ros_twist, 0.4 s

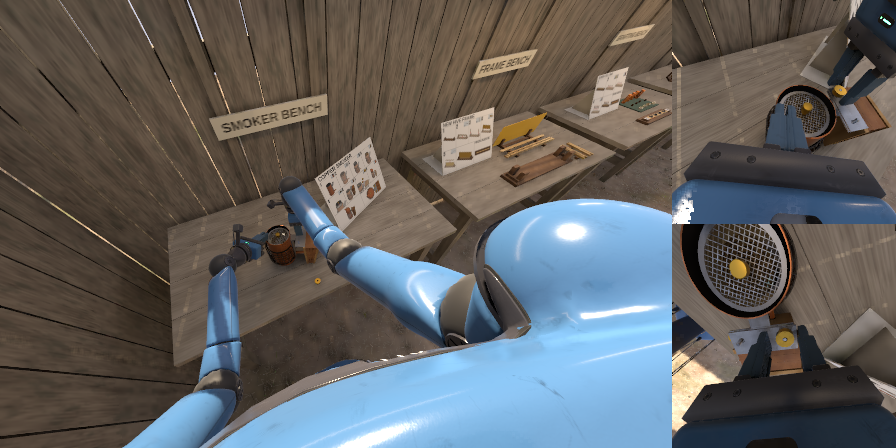R 658 -128 171, 0 0 -100, 93 -35 0, 39. L 664 12 187, 64 -58 -50, -67 -74 0, 3. Base. Head -25 52. Camera 98 -31 904, 56 -26 -79, -42 -91 0

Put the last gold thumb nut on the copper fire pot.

right_twist: {linear: {x: -0.045, y: -0.013, z: 0.052}, angular: {x: -0.05, y: -0.10, z: 0.24}}
right_gripper: {position: 0.044}
left_twist: {linear: {x: 0.000, y: 0.000, z: 0.000}, angular: {x: 0.00, y: 0.00, z: 0.00}}
left_gripper: {position: 0.006}
cmd_vel: {linear: {x: 0.000, y: 0.000}, angular: {z: 0.000}}
head: {pan: 0.00, tilt: 0.00}
